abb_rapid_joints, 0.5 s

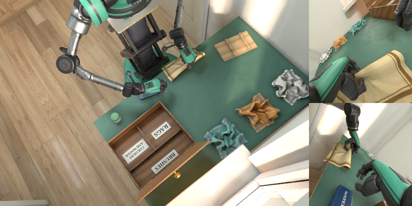R joints 21 56 -48 101 111 -36 -74, 407 -122 859, 14 36 -92, 28 88 38, 16, tips 15 31 124, 24 62 125, 6 62 125, -10 40 66, -22 39 60. L joints -1 24 -37 118 -9 -74 45, 379 89 829, 0 1 -100, -100 0 0, 4, tips 18 -32 107, 19 -57 110, 6 -45 63, -10 -43 56, -22 -42 51. Torso joints 344. Base. Camera 946 -360 2203, -34 11 -93, 59 80 -12
T_ROB_R: MoveAbsJ [21.3,56.2,-48.2,101.1,110.7,-35.7,-73.5], vmax, fine, tool0;
T_ROB_R: g_MoveTo 15.6;
T_ROB_R: Set_thumb [15.1,31.5,123.9];
T_ROB_R: Set_index [23.7,62.0,125.0];
T_ROB_R: Set_middle [6.5,62.2,125.5];
T_ROB_R: Set_ring [-9.9,40.0,66.1];
T_ROB_R: Set_little [-21.6,39.3,59.5];
T_ROB_L: MoveAbsJ [-0.7,23.8,-37.3,118.1,-9.1,-73.7,45.1], vmax, fine, tool0;
T_ROB_L: g_MoveTo 3.7;
T_ROB_L: Set_thumb [17.8,-32.4,107.1];
T_ROB_L: Set_index [18.6,-57.4,109.8];
T_ROB_L: Set_middle [6.2,-44.8,62.9];
T_ROB_L: Set_ring [-9.9,-43.2,55.9];
T_ROB_L: Set_little [-21.7,-41.5,50.7];
Set_torso [343.9];
Set_base [0.0,0.0,0.0];

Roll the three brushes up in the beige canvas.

T_ROB_R: g_MoveTo 16.1;
T_ROB_R: Set_thumb [15.3,31.2,123.7];
T_ROB_R: Set_middle [6.5,62.0,125.4];
T_ROB_R: Set_ring [-9.9,39.9,66.1];
T_ROB_R: Set_little [-21.5,39.3,59.6];
T_ROB_L: MoveAbsJ [1.0,23.2,-36.7,119.0,-7.7,-76.0,43.8], vmax, fine, tool0;
T_ROB_L: g_MoveTo 0.0;
T_ROB_L: Set_thumb [18.1,-38.1,104.1];
T_ROB_L: Set_index [19.7,-48.5,105.1];
T_ROB_L: Set_middle [6.2,-44.4,63.0];
T_ROB_L: Set_ring [-10.0,-42.7,55.5];
T_ROB_L: Set_little [-21.4,-41.5,50.6];
